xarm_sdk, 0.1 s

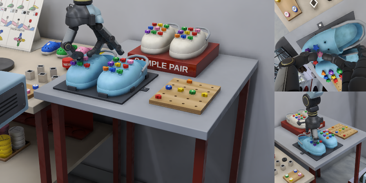R 665 2 934, 0 -1 -100, 82 -58 1, 11, tips 0 -20 158, 30 118 162, 0 15 160, -30 116 164. Camera -504 -618 1386, 86 32 -40, 36 -93 1
arm.set_servo_cartesian([665.2, 2.2, 933.6, 179.6, 0.2, 54.7])
arm.set_gripper_position(64)
arm.move_thumb(0.0, -19.6, 157.9)
arm.move_index(30.3, 117.7, 162.2)
arm.move_middle(0.0, 15.1, 159.9)
arm.move_ring(-30.3, 116.5, 163.8)

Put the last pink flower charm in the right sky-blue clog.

arm.set_servo_cartesian([665.3, 2.3, 934.3, 179.6, 0.2, 54.7])
arm.set_gripper_position(68)
arm.move_thumb(0.0, -20.6, 157.9)
arm.move_index(30.3, 117.7, 163.2)
arm.move_middle(0.0, 16.1, 159.9)
arm.move_ring(-30.3, 116.5, 164.8)
